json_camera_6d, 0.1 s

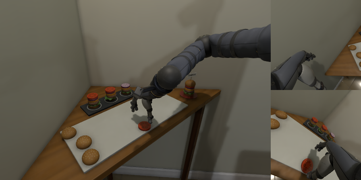R 27 98 622, 0 88 48, -60 -38 71, 82, tips 15 -2 124, 24 95 125, 6 95 125, -10 40 66, -22 39 59. L -250 32 196, 1 88 47, 91 18 -36, 96, tips 15 12 123, 21 -106 124, 4 -106 125, -13 -107 122, -28 -104 102. Camera 443, -1 -88 -47
{"right": {"position": [0.027, 0.098, 0.622], "rotation": [-0.803, 0.287, -0.522, -0.596, -0.383, 0.706], "gripper": 0.082, "thumb": [0.015, -0.002, 0.124], "index": [0.024, 0.095, 0.125], "middle": [0.006, 0.095, 0.125], "ring": [-0.010, 0.040, 0.066], "little": [-0.022, 0.039, 0.059]}, "left": {"position": [-0.250, 0.032, 0.196], "rotation": [0.405, -0.434, 0.805, 0.914, 0.181, -0.362], "gripper": 0.096, "thumb": [0.015, 0.012, 0.123], "index": [0.021, -0.106, 0.124], "middle": [0.004, -0.106, 0.125], "ring": [-0.013, -0.107, 0.122], "little": [-0.028, -0.104, 0.102]}}

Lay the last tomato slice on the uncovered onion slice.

{"right": {"position": [0.035, 0.111, 0.615], "rotation": [-0.803, 0.289, -0.520, -0.595, -0.377, 0.709], "gripper": 0.082, "thumb": [0.015, -0.002, 0.124], "index": [0.024, 0.095, 0.125], "middle": [0.006, 0.096, 0.125], "ring": [-0.010, 0.040, 0.066], "little": [-0.021, 0.039, 0.060]}, "left": {"position": [-0.250, 0.032, 0.197], "rotation": [0.404, -0.434, 0.805, 0.915, 0.181, -0.361], "gripper": 0.096, "thumb": [0.015, 0.012, 0.123], "index": [0.021, -0.106, 0.124], "middle": [0.004, -0.106, 0.125], "ring": [-0.013, -0.107, 0.122], "little": [-0.028, -0.104, 0.102]}}
